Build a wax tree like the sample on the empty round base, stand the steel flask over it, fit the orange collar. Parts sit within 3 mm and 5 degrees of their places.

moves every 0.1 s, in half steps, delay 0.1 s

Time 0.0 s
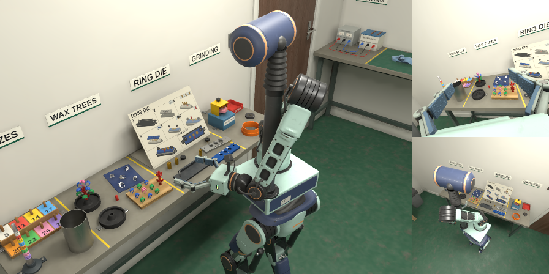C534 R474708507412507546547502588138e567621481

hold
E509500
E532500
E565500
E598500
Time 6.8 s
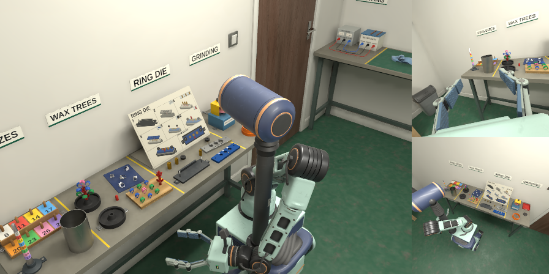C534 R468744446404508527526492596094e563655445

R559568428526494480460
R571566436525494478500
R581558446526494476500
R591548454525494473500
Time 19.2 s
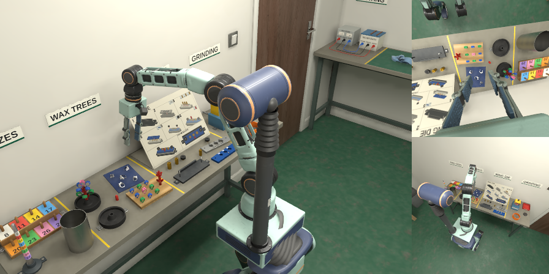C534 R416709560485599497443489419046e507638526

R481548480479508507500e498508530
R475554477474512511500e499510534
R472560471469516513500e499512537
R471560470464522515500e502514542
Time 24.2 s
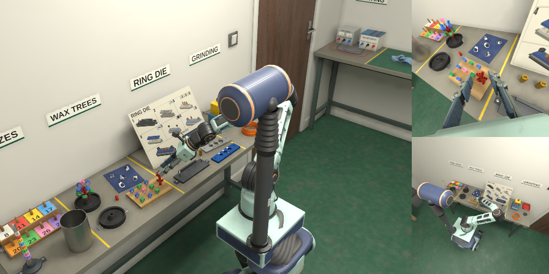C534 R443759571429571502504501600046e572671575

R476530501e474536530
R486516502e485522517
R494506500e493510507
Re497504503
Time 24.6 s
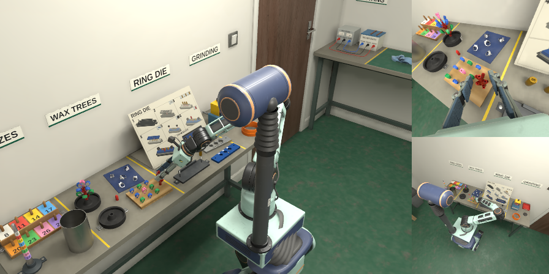C534 R438765571429571503504500600046e567678582

R500500500
hold
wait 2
R500500500500500500475
hold
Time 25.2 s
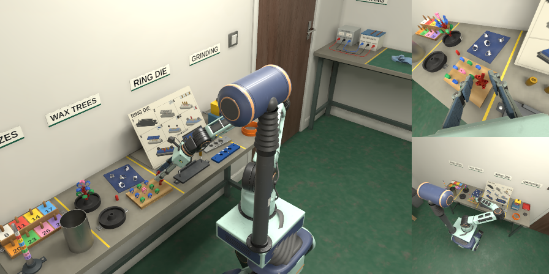C534 R438765571430571503504500600046e566679582

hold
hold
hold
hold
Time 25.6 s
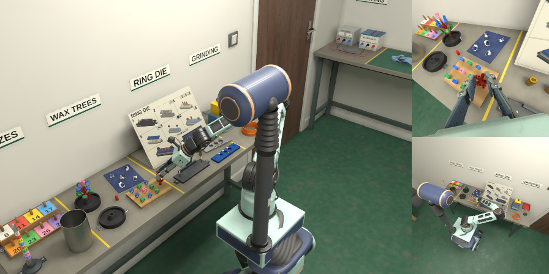C534 R438765571430571503504500600027e566679582

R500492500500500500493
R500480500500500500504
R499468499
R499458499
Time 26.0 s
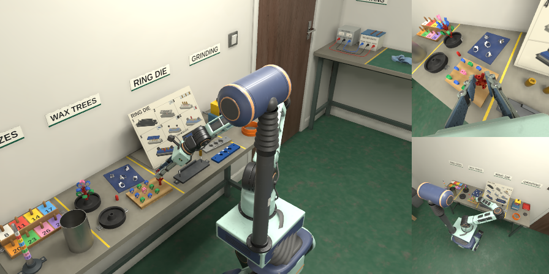C534 R438762571430571503504500600027e566676581

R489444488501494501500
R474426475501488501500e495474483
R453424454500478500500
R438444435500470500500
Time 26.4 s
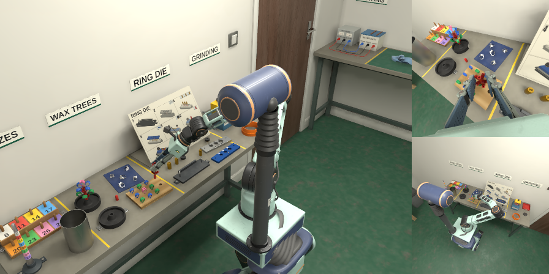C534 R434749567430571499498499600029e566667575

R423464422499464501500
R420482419499464501500
R417496416499462501500
R419506417500462500500
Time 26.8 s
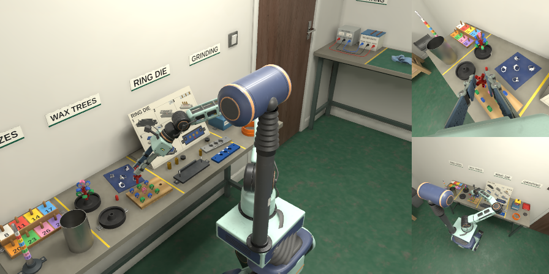C534 R418742550433571480471500596027e552676584

R417514416500462500500
R420520416500462503500
R424524420500464503500
R424528423501466501500
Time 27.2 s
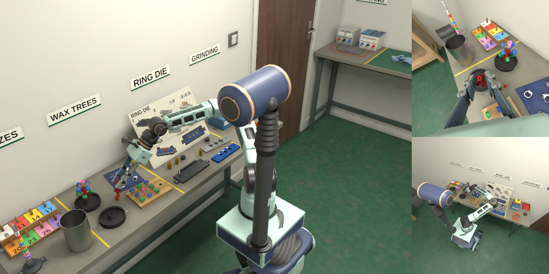C534 R400745531442571460444500583027e526689589

R434528433500470500500
R449524446499476501500
R465518467500484503500
R479514481501492501500
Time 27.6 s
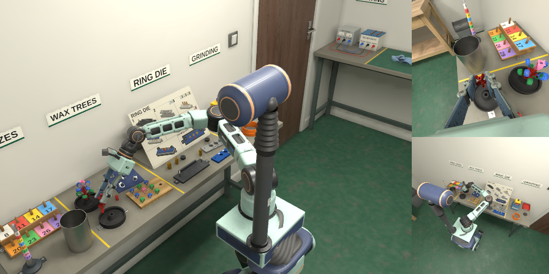C534 R387750517452571448428501569027e504701586

R492508491
hold
hold
hold
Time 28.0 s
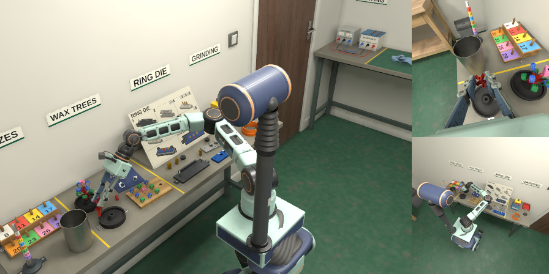C534 R385752516452571448426500568027e500703584

hold
hold
R514504512504500496500
R529510522510498490500
R532516525514498486500
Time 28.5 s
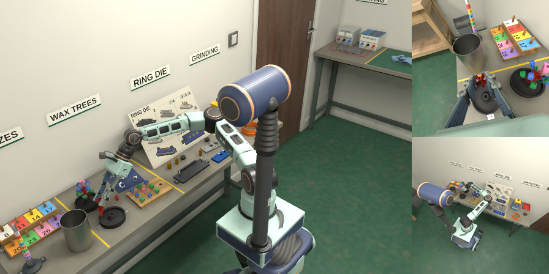C534 R387753518454573450426500568027e501703584

R528520521516500485500
R517520512513500488500
R508516506507500493500
R501510501
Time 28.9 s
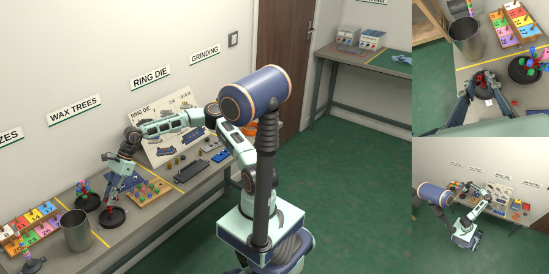C534 R392757521461582457426500567027e501697583

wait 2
R500500500
R500502500
R500506500
R501508499
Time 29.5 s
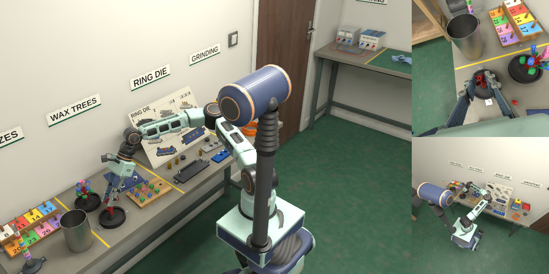C534 R392758521462582458426500567027e501697583

R500500500
hold
hold
hold
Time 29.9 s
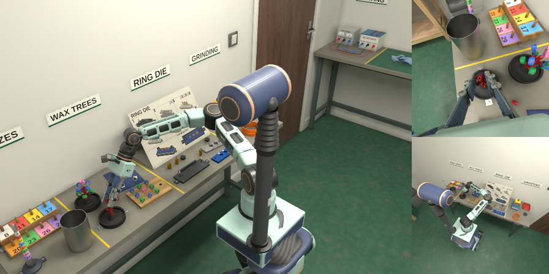C534 R392758521462582457426500567027e501697583

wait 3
R503500503
R503500506
R498502504
R494502500
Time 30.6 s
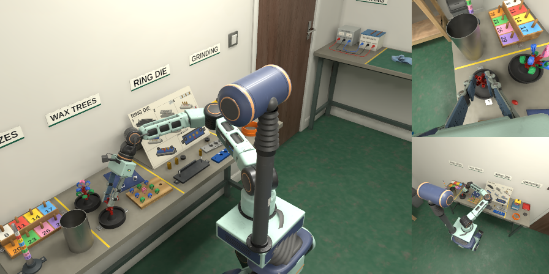C534 R392758522461582457426501567027e501697583

R496502496
R502502493
R504504496
R507502502
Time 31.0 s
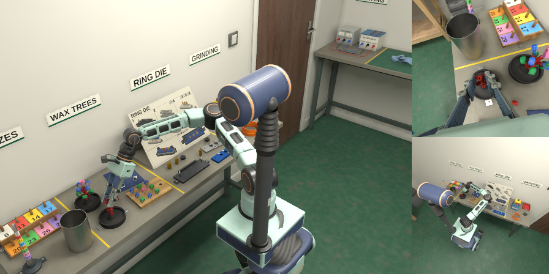C534 R392758521461582458426500567027e501697583

R506502506
R498502507
R494502503
R492500497
